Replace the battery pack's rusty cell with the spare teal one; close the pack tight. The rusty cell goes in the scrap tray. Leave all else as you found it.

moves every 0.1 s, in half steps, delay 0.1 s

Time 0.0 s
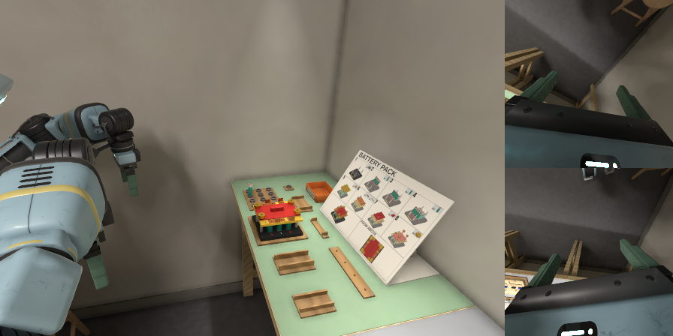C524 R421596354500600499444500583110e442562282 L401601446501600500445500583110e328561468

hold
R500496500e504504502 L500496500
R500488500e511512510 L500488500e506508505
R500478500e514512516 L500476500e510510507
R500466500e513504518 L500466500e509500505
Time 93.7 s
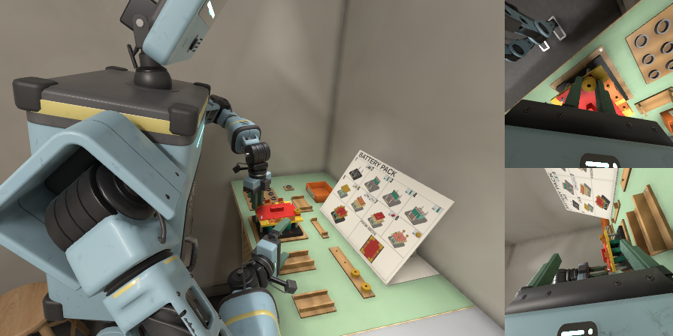C524 R523625412556500583500600500110e497606291 L505636471501600500563499578025e464556531

L500500500500412500500e502498501
L498500499498394499500
L498500499498392499500
L498500499500392500500
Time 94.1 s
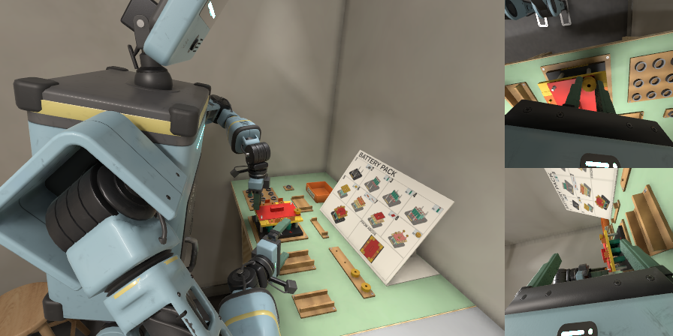C524 R523625412556500583500600500110e497606291 L505636471501600500511500599025e464556531

L499500497500390500500
L499500497498390499500
L499500497498390499500e500498500
L499500497498392499500
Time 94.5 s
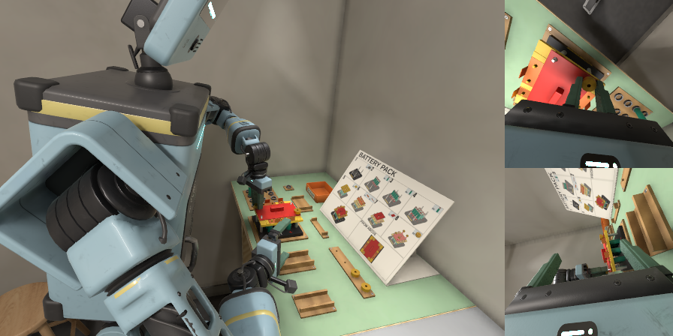C524 R523625412556500583500600500110e497606291 L505636471501600501435500576025e463557531

L499500497498392499500
L499500497498390499500
L499500497498390499500
L500500496498392499500
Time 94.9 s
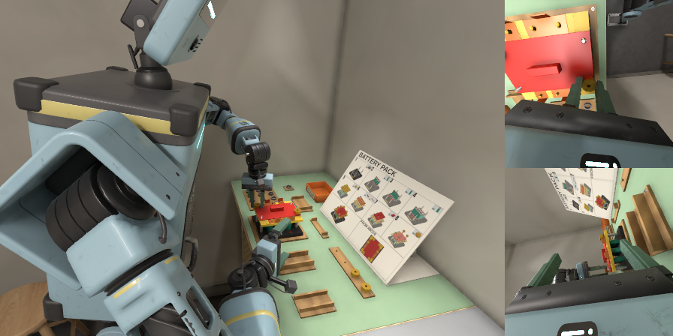C524 R523625412556500583500600500110e497606291 L505636471501600501400501504025e463558531

L502500496498392499500
L502500496498392499500e496500503
L502500496499390497500
L502500496499390497500
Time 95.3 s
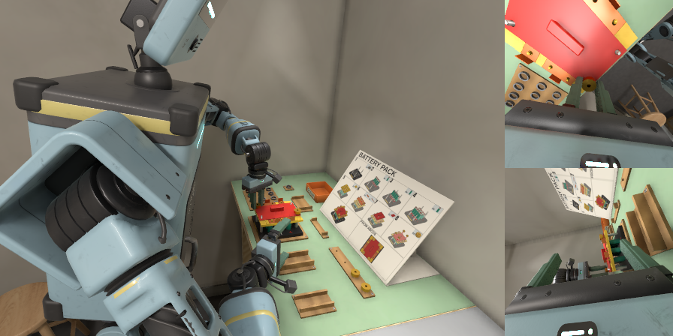C524 R523625412556500583500600500110e497606291 L505636471500600500429500430025e462558531

L502500496499392497500
L502500496498392499500e500498500
L501500498498390499500
L501500498498390499500
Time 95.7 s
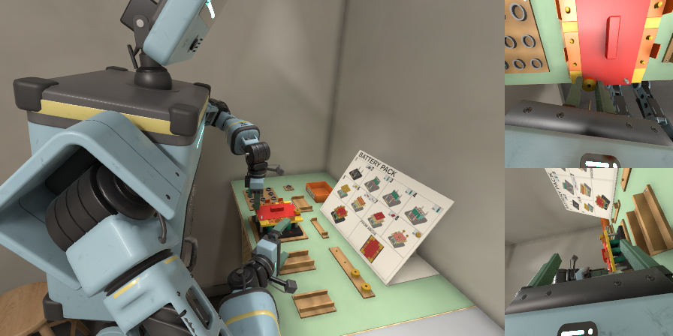C524 R523625412556500583500600500110e497606291 L505636471501600500503500400025e462559531

L503500499498392499500
L503500499498390499500
L503500499498390499500
L503500499498392499500
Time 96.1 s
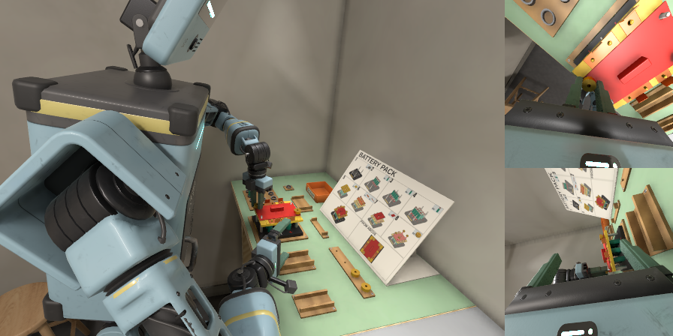C524 R523625412556500583500600500110e497606291 L505636471501600500576499434025e461560531

L501500498498398499500e503496499
L501500498500436500500
L500500500500478500500
hold
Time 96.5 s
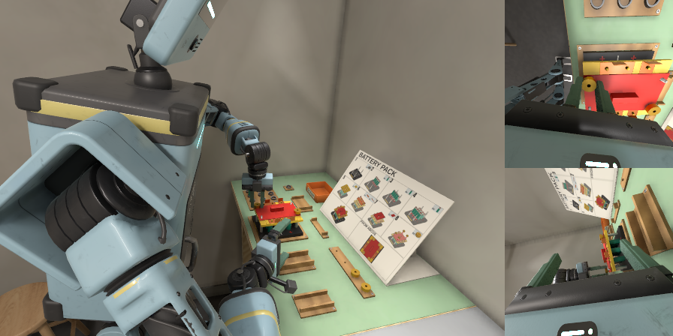C524 R523625412556500583500600500110e497606291 L505636471501600500600499497025e461560531

hold
L500500500500546500510
L500500500500590500508
L501500498500608500500
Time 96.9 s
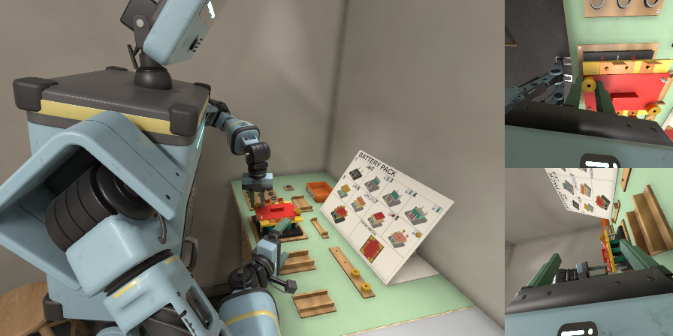C524 R523625412556500583500600500110e497606291 L505636471501600500599499485026e461560531

L500500500500608500500
L500500500500608500500
L500500500500608500500
L500500500500610500500
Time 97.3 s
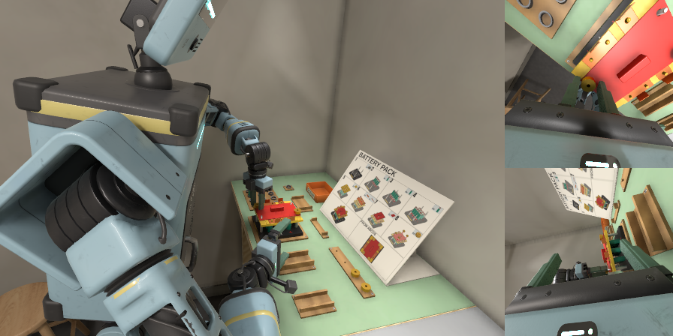C524 R523625412556500583500600500110e497606291 L505636471501600500557499418033e461560531

L500500500500610500500e504490500
L500500500500608500500
L500500500500608500500
L498502499500610500500
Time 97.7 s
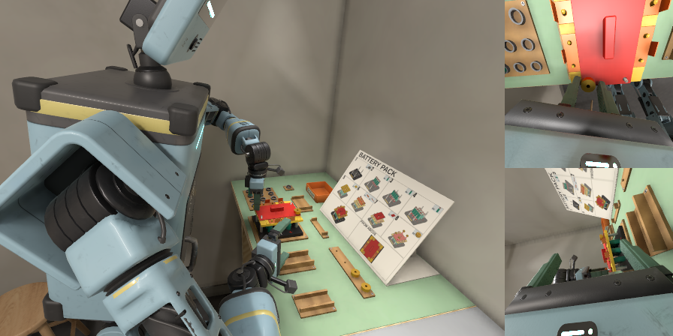C524 R523625412556500583500600500110e497606291 L505636471501600500479500402033e462558531

L500500500500608500500
L500500500500608500500
L500500500500608500500
L500500500500610500500e504492500
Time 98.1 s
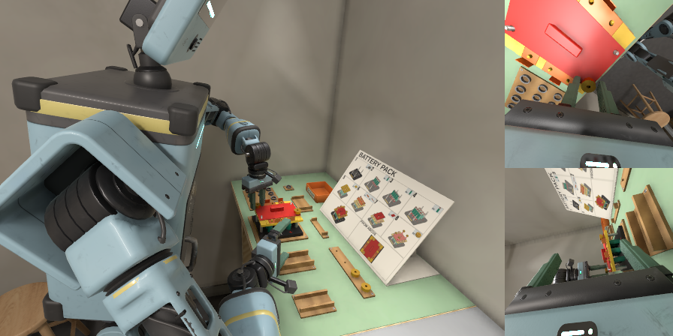C524 R523625412556500583500600500110e497606291 L505636471501600500414501449033e462558531

L500500500500608500500
L500498500500608500500
L499500502500608500500
L499500502500608500500
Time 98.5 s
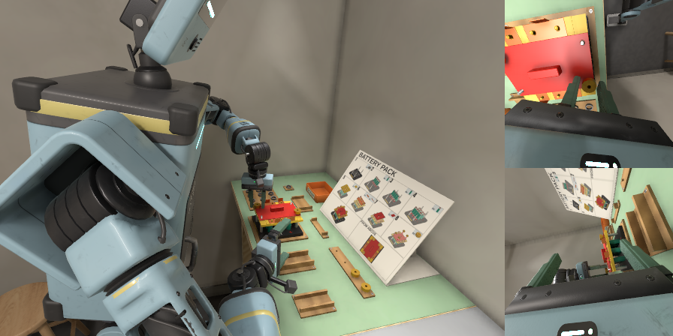C524 R523625412556500583500600500110e497606291 L505636471501600500404501528033e463557531

L500500500502608501500
L500500500503610499500e507492499
L500500500500610500500
L502500501500608500500
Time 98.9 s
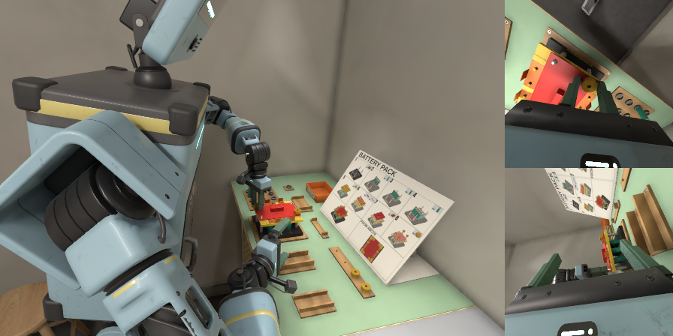C524 R523625412556500583500600500110e497606291 L505636471501600500455500589033e463556531

L500500500500608500500
L500500500500608500500
L500500500502602501500
L500500500502570501500
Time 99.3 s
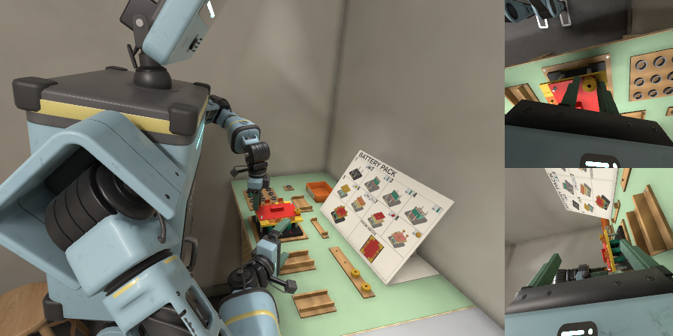C524 R523625412556500583500600500110e497606291 L505636471501600500534500594033e463556531

L500500500500532500482
L500500500500506500500
L500500500500488500500
L500500500500450500500e504494500
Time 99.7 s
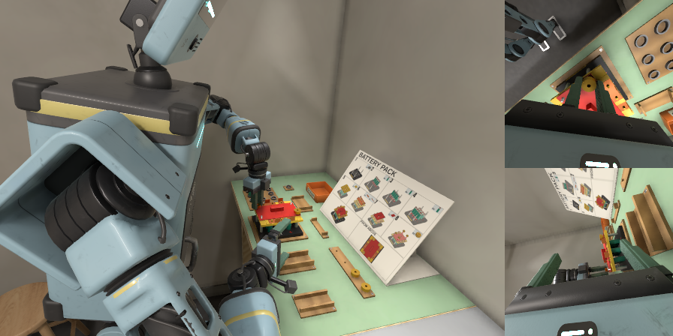C524 R523625412556500583500600500110e497606291 L505636471501600500562499578025e463556531

L500500500500412500500
L500500500498394499500
L500500500498390499500
L499500497500390500500
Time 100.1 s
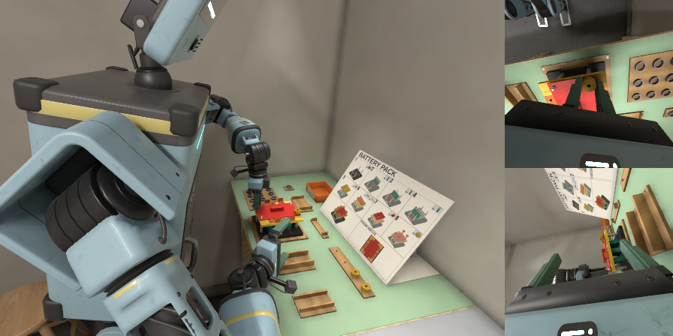C524 R523625412556500583500600500110e497606291 L505636471501600500512500599025e463556531

L499500497500390500500
L499500497498392499500
L499500497498392499500e500500500
L499500497498390499500
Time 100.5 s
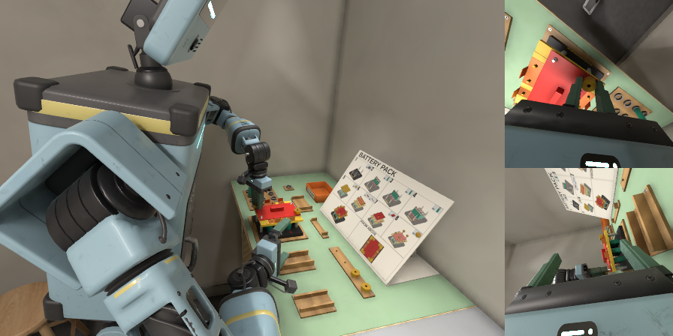C524 R523625412556500583500600500110e497606291 L505636471501600501435500576025e463557531

L499500497498390499500
L499500497498392499500
L501500498498392499500
L501500498498390499500
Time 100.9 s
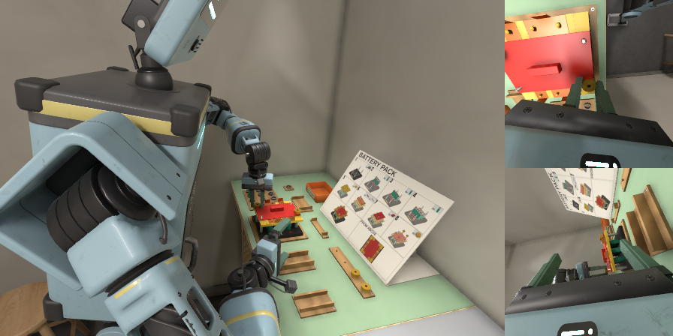C524 R523625412556500583500600500110e497606291 L505636471501600501400501504025e463558531

L501500498498390499500e497498501
L501500498499390497500
L502500496499390497500
L501500498498392499500
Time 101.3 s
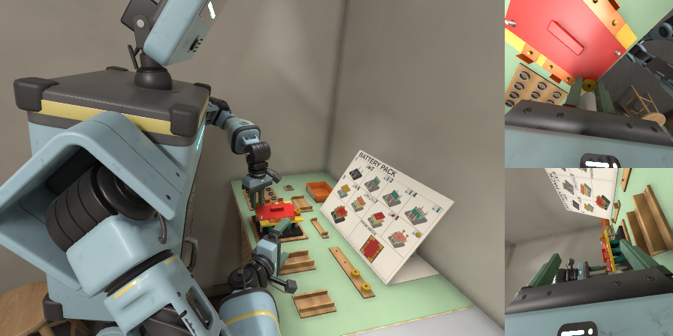C524 R523625412556500583500600500110e497606291 L505636471500600500429500429025e462558532

L501500498498392499500
L501500498500390500500
L501500498500390500500e503500499
L501500498500392500500
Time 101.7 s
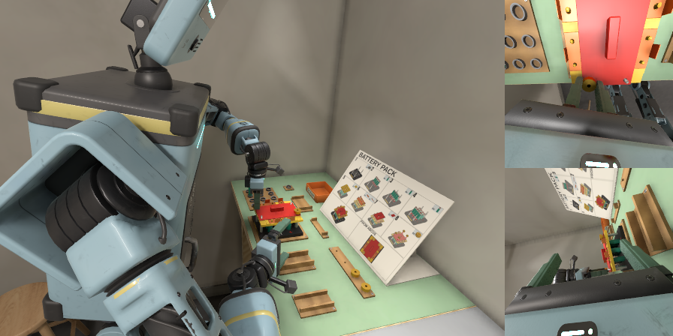C524 R523625412556500583500600500110e497606291 L505636471501600500504500400025e461559532

L501500498500392500500
L501500498498390499500
L501500498498390499500
L501500498500392500500
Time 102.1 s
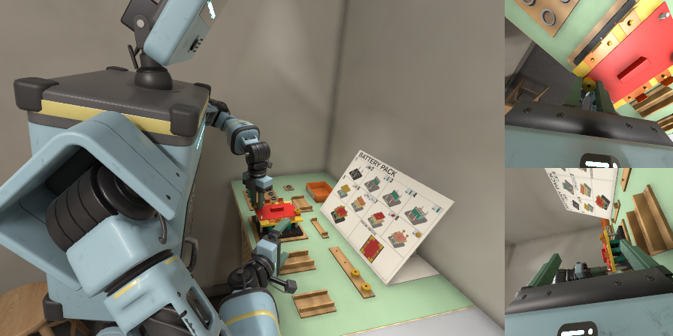C524 R523625412556500583500600500110e497606291 L505636471501600500576499434025e461560532

L501500498500398500500e502498501
L501500498498436499500
hold
L501500498500496500500
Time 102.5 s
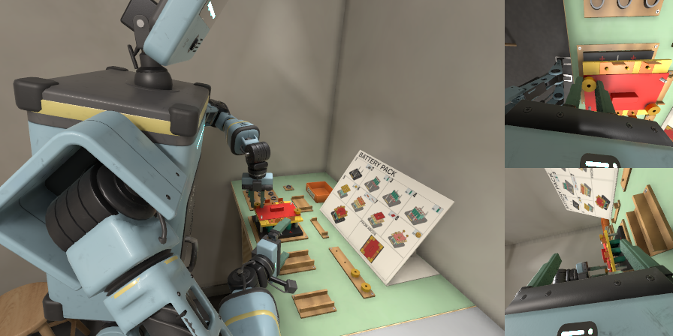C524 R523625412556500583500600500110e497606291 L505636471501600500600499496025e461560531

hold
hold
L501500498498546499510
L501500498500592500508
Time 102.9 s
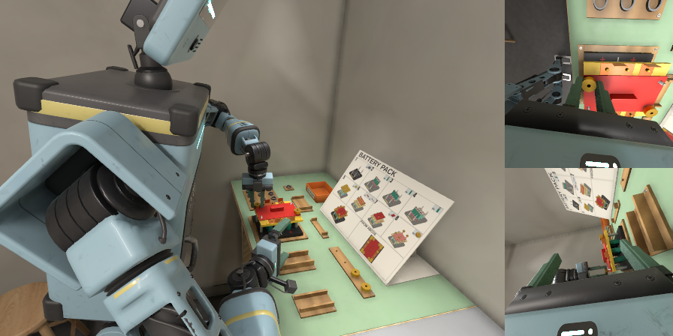C524 R523625412556500583500600500110e497606291 L505636471501600500600499499025e461560531

L500500500500610500500
L500500500500610500500
L499500502500608500500
L499500502501608498500e502492501
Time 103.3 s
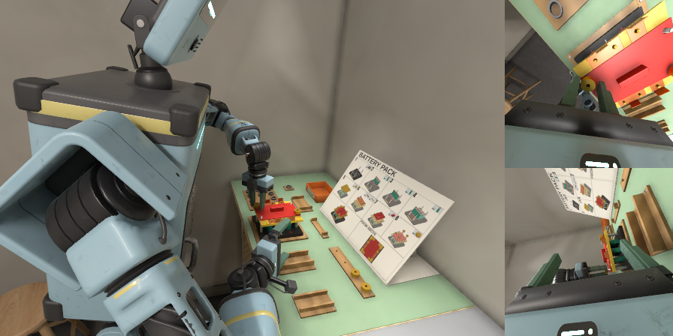C524 R523625412556500583500600500110e497606291 L505636471501600500572499431033e461560531

L500500500501608498500
L500500500500608500500
L500500500500608500500
L500500500500610500500
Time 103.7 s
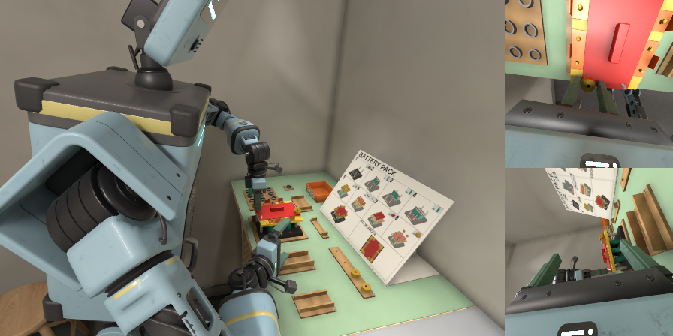C524 R523625412556500583500600500110e497606291 L505636471501600500499500400033e462559532

L500500500502610501500
L500500500502608501500e507492499
L500500500500608500500
L502500501500608500500
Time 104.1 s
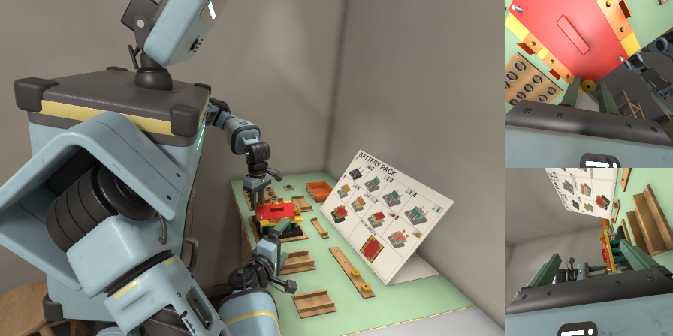C524 R523625412556500583500600500110e497606291 L505636471501600500426501432033e462558531

L500502500500608500500
L500500500500608500500
L500498500500608500500
L500498500500610500500e504492500
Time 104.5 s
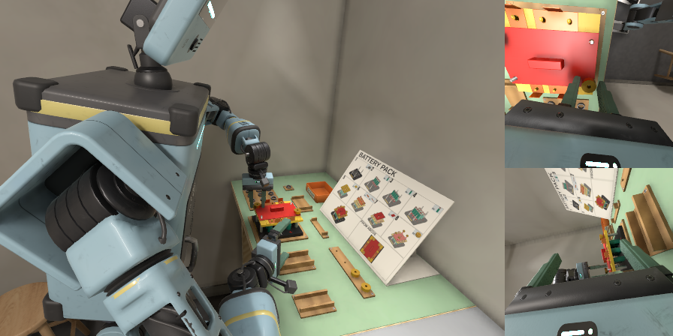C524 R523625412556500583500600500110e497606291 L505636471501600500400501507033e462558531

L500500500500610500500
L500500500502608501500
L500500500502608501500
L500500500500610500500
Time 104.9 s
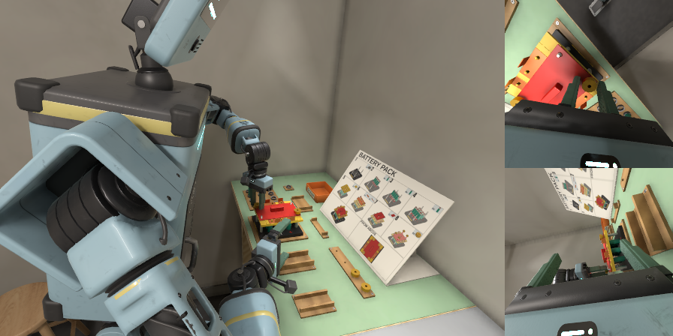C524 R523625412556500583500600500110e497606291 L505636471501600500437501578033e463557532

L500500500500608500500
L500500500500608500500e503492499
L500500500500608500500
L500500500500602500500
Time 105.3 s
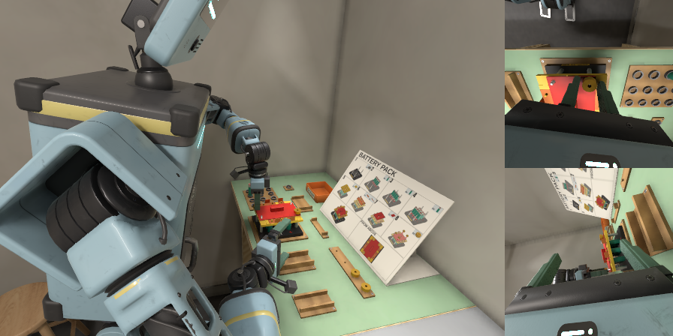C524 R523625412556500583500600500110e497606291 L505636471501600500515500599033e463556531

L498502499502570501500
L500500500500532500483
L500500500500506500500
L500500500500488500500
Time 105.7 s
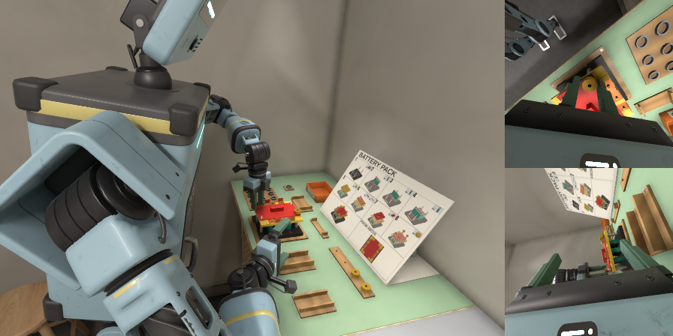C524 R523625412556500583500600500110e497606291 L505636471501600500563499578026e463555531

L500500500500450500500
L500500500500410500500
L498500499500394500500e502498501
L498500499500392500500
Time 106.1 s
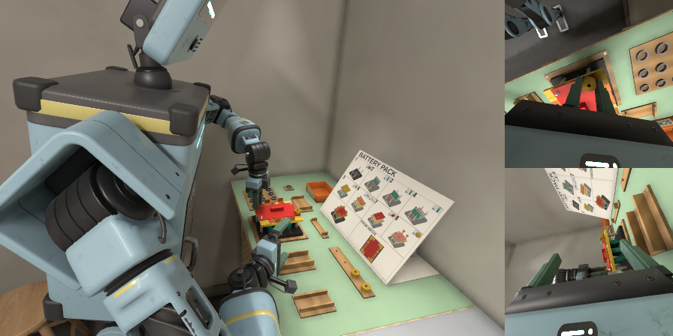C524 R523625412556500583500600500110e497606291 L505636471501600500531500595025e463556531

L498500499500390500500
L498500499498390499500
L499500497498392499500
L499500497500392500500
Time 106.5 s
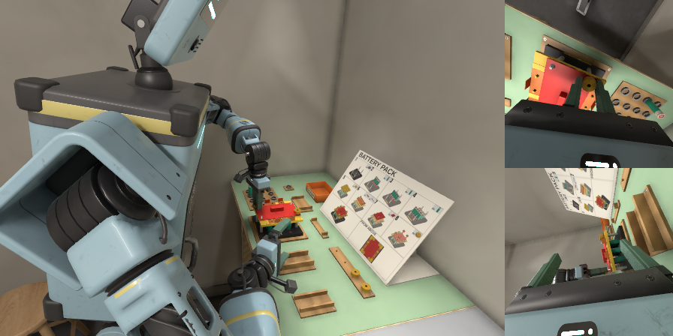C524 R523625412556500583500600500110e497606291 L505636471501600500452500588025e463556532

L499500497498390499500
L499500497498390499500e500498500
L499500497498392499500
L500500496498392499500
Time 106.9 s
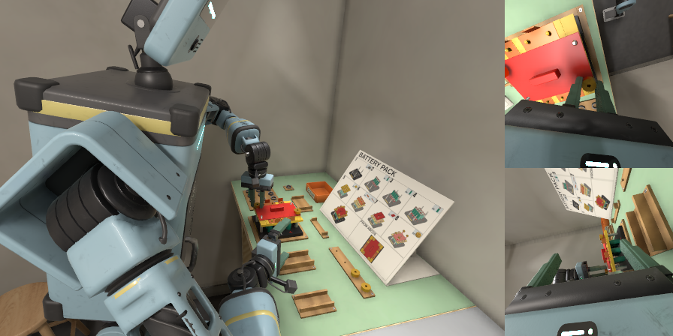C524 R523625412556500583500600500110e497606291 L505636471501600500403501524025e463557532

L500500496498390499500
L502500496498390499500
L502500496498392499500
L502500496498392499500
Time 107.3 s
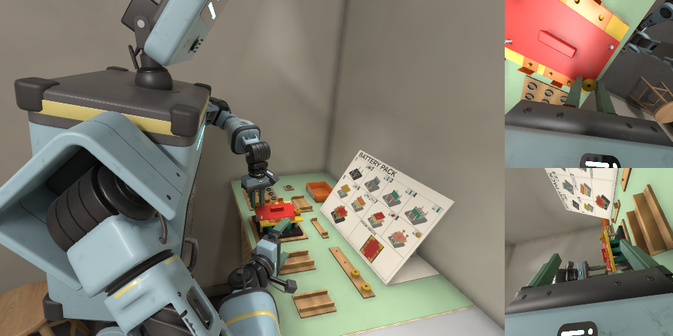C524 R523625412556500583500600500110e497606291 L505636471500600500416500445025e462558532

L502500496499390497500e500498500
L502500496499390497500
L502500496498392499500
L504500497498392499500
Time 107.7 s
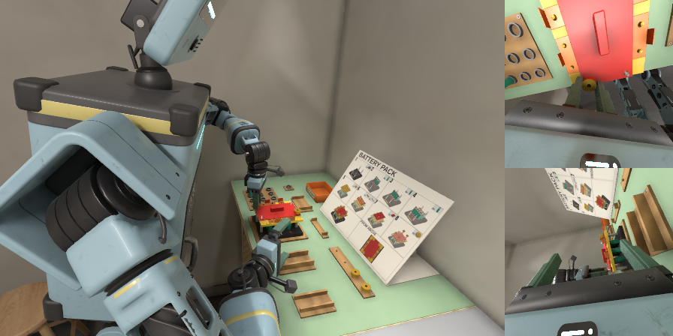C524 R523625412556500583500600500110e497606291 L505636471501600500483500401025e462558532

L503500499498390499500
L503500499498390499500
L503500499498390499500
L503500499498392499500e500498500
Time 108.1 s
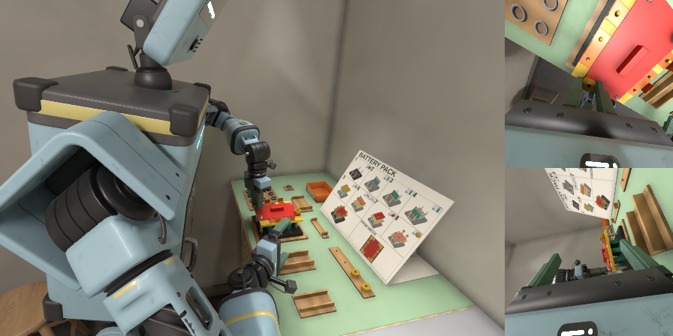C524 R523625412556500583500600500110e497606291 L505636471501600500561499421025e461560532

L503500499500392500500
L503500499500398500500
L502500501499436497500
hold
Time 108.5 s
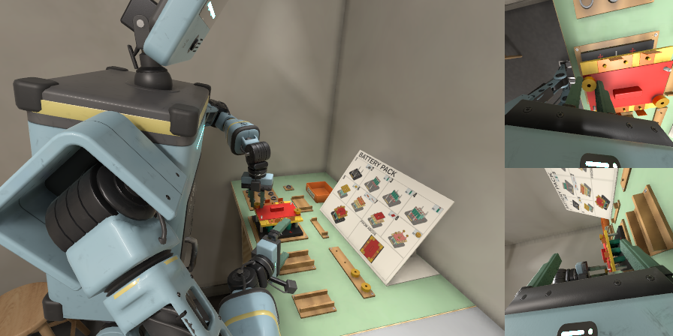C524 R523625412556500583500600500110e497606291 L505636471501600500599499488025e461560531

L500500500500496500500
hold
hold
L500500500500546500510
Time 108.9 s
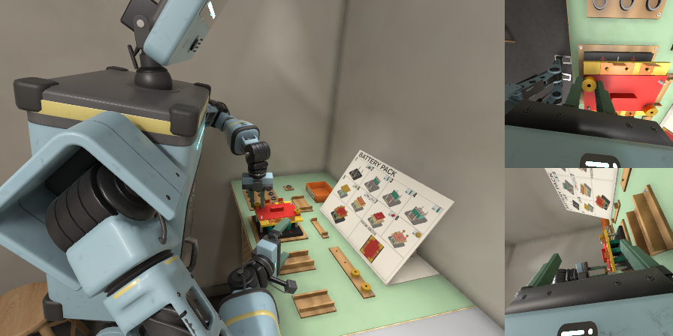C524 R523625412556500583500600500110e497606291 L505636471501600500600499498025e461560532

L500500500500592500507
L500500500500608500500
L500500500500608500500e504492500
L500500500500608500500
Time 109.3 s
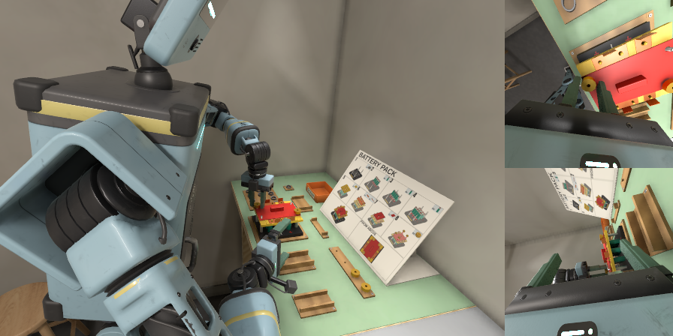C524 R523625412556500583500600500110e497606291 L505636471501600500585499447032e461560532

L500500500501608498500
L500500500500608500500
L500500500500610500500
L500500500500610500500
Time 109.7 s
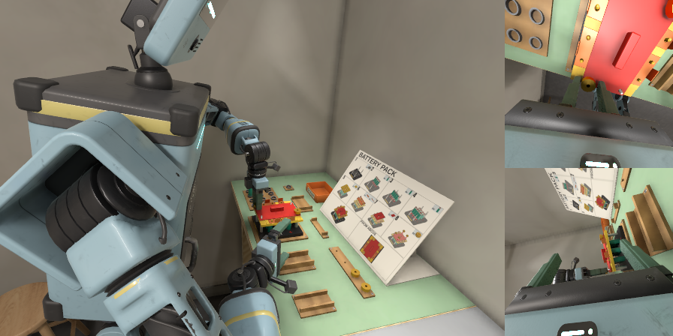C524 R523625412556500583500600500110e497606291 L505636471501600500520499402032e461559532

L500500500500608500500e504492500
L500500500500608500500
L500500500500608500500
L500500500500608500500
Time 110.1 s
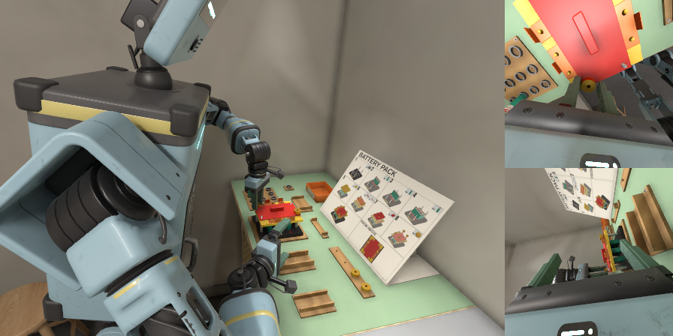C524 R523625412556500583500600500110e497606291 L505636471501600500441500419032e462558532

L500500500500608500500
L500500500501610498500
L500500500501610498500e502492501
L500500500500608500500
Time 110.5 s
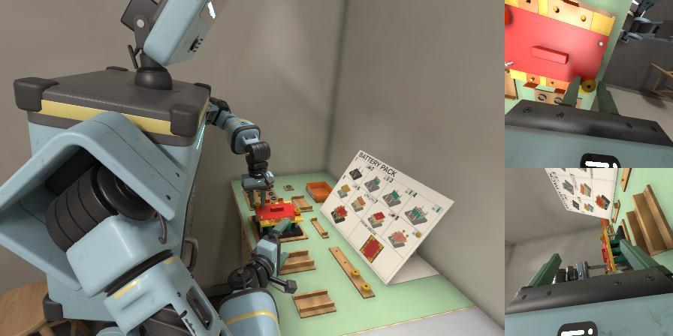C524 R523625412556500583500600500110e497606291 L505636471501600500401501487032e462558532

L500500500502608501500
L500500500502608501500
L500498500500608500500
L500500500500608500500e505492498
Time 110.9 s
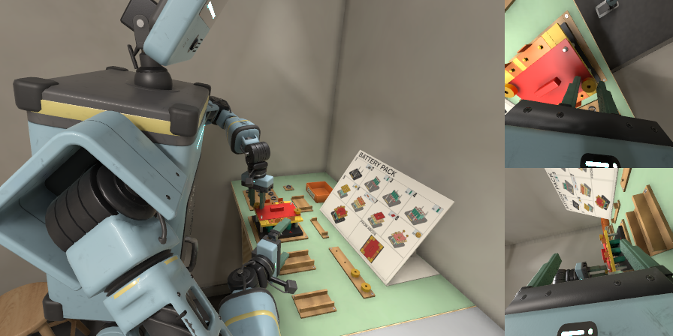C524 R523625412556500583500600500110e497606291 L505636471501600500423501564032e463557531

L500500500502610501500
L502500501502610501500
L500500500500608500500
L500500500500608500500
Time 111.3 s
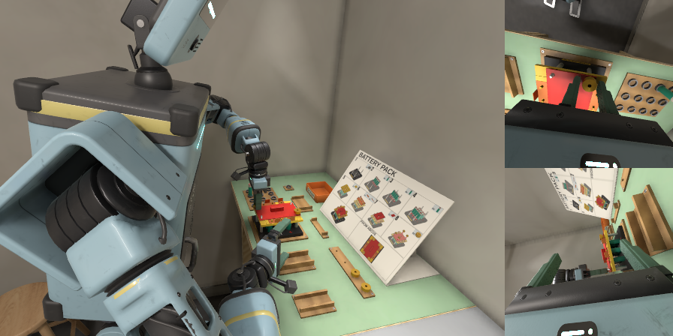C524 R523625412556500583500600500110e497606291 L505636471501600500494500600032e463556531

L500500500500602500500
L500500500500568500500
L500500500500532500483
L500500500502508501500
